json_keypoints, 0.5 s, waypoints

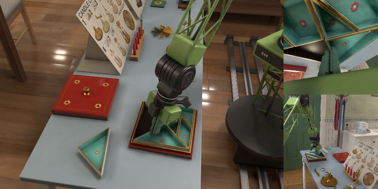R 883 50 817, 28 0 -96, 1 100 0, 2. Base. Camera 1245 539 1574, -39 -61 -69, -84 55 -1
{"arm": {"points": [849.3, 50.2, 932.3, 882.5, 38.7, 817.0, 882.8, 61.1, 817.0]}, "base": [0.0, 0.0, 0.000]}

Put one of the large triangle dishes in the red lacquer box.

{"arm": {"points": [849.6, 49.9, 930.3, 882.7, 39.3, 814.9, 883.0, 60.1, 815.0]}, "base": [0.0, 0.1, 0.000]}
